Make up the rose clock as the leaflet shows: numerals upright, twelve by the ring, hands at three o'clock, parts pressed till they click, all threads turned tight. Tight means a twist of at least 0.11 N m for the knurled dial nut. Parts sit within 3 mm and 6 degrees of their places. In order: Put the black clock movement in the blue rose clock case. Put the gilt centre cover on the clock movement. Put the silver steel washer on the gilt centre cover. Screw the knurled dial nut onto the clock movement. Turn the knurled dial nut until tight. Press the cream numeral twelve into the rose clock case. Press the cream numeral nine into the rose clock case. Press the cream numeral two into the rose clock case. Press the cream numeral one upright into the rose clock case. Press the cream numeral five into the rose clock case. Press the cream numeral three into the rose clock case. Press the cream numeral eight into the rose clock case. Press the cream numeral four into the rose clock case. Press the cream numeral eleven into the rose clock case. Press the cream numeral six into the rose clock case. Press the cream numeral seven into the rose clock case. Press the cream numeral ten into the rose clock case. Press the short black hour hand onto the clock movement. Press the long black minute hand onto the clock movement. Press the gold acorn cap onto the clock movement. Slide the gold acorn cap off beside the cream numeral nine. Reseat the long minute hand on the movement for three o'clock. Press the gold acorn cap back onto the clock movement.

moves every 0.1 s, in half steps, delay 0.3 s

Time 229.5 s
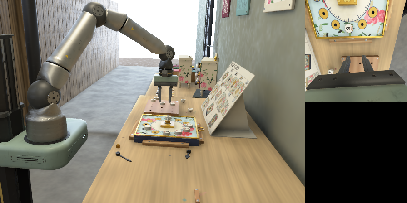C516 R513593576500600500400500502036e438494544

R501524610
R500532600
R500534574
R500532542
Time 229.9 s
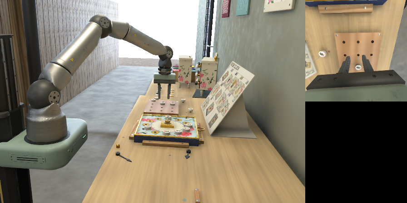C516 R514596603500600500400500502036e441506556

R501522516
R502510504
hold
hold
